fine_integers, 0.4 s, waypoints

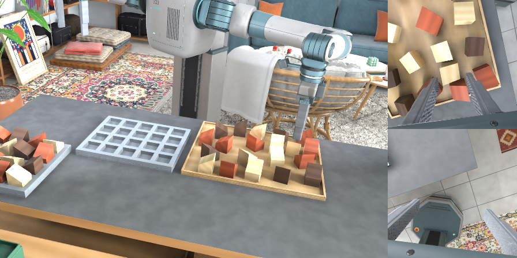R 514 -93 257, 0 0 -100, 0 -100 0, 128. L 308 727 87, 0 0 -100, -95 -30 0, 54. Base. Camera 1329 1114 620, -70 -54 -47, -64 77 7
51387,-9287,25687,31397,-9,-38,12800,30800,72729,8713,-25334,18546,-34,5448,0,0,0

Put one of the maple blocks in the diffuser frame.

51378,-9263,25697,31400,-6,-37,12800,31436,72330,3886,-25583,18220,-30,5448,1,-16,-6
